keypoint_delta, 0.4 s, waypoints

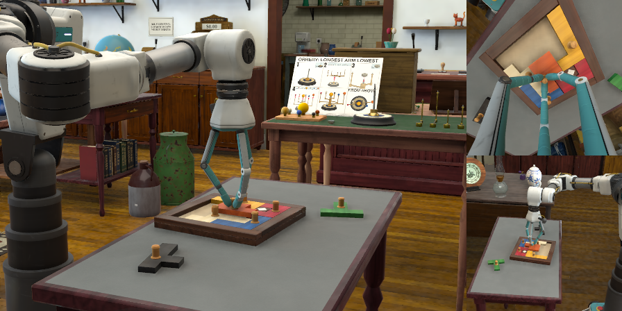R 2 318 1191, 2 100 2, 100 -2 -8, 6, tips 0 -8 199, 9 5 199, -8 5 199. Base. Camera 1166, 0 19 98, 100 0 0

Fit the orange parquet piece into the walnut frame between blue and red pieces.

R502509497495500500504500499t500514495i478489490m521489490 B500500500
